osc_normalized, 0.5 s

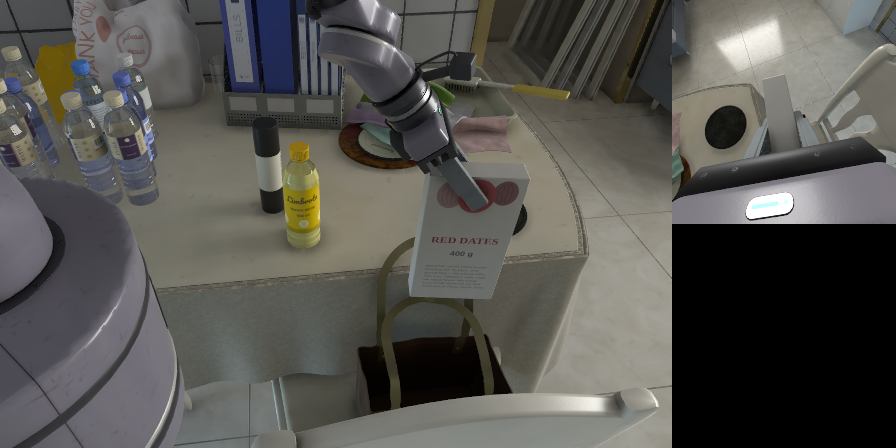R 522 -290 1026, 36 -50 -79, -81 -59 0, 36. Camera -29 -483 1450, 59 46 -66, 61 -79 0

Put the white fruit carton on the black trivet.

[0.686, 0.190, 0.075, 0.002, 0.002, 0.245, 1.00]
